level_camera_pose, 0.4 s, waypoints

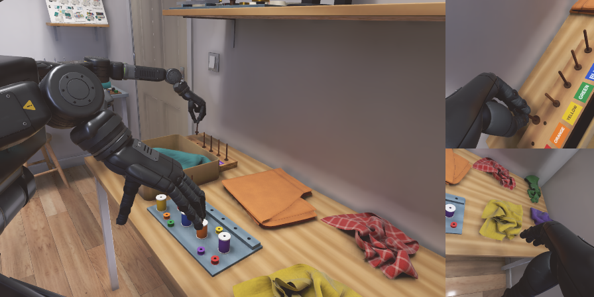R -91 288 407, 0 100 0, 99 0 14, 96, tips 15 -12 123, 21 106 124, 4 106 125, -13 107 122, -28 104 102. L -105 414 1332, 0 100 -1, -99 0 -16, 0, tips 15 -40 124, 24 -50 125, 6 -51 125, -10 -40 65, -21 -39 58. Base. Camera 559, 1 38 92, 100 -3 0
R477572352500600500599500514096t500500500i500500500m500500500r500500500l500500500 L474604583500600499401500484000t500500500i500500500m500500500r500500500l500500500 B500500500

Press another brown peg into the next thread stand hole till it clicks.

L474613584500600500401500484000t500499500i500502499m500501500r500500501
